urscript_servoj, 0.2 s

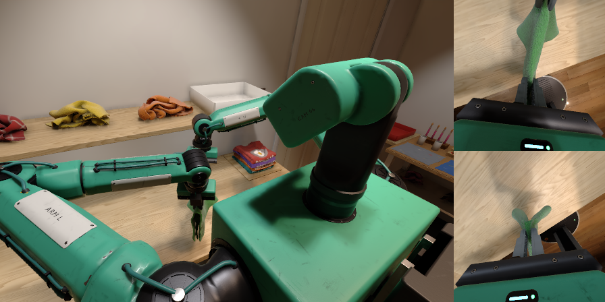R joints 108 23 -110 99 -69 74 -78, 547 -44 222, -10 6 -99, -54 -84 0, 9. L joints 95 31 -94 132 76 -80 70, 426 37 217, 24 -16 -96, -55 -84 0, 9. Torso joints 634. Base. Camera -68 298 757, 70 -51 -51, -56 -83 7
servoj([1.8785, 0.4065, -1.9193, 1.7316, -1.2012, 1.2862, -1.3560]) # right
rq_move(234) # right
servoj([1.6626, 0.5325, -1.6473, 2.3042, 1.3303, -1.3881, 1.2270]) # left
rq_move(234) # left
set_torso([0.634])
set_base([0.000, 0.000, 0.0000])

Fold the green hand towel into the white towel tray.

servoj([1.9143, 0.4297, -1.9192, 1.7581, -1.1782, 1.2921, -1.2233]) # right
rq_move(244) # right
servoj([1.6859, 0.5871, -1.6191, 2.2925, 1.4039, -1.3554, 1.0135]) # left
rq_move(244) # left
set_base([0.000, 0.000, -0.0002])
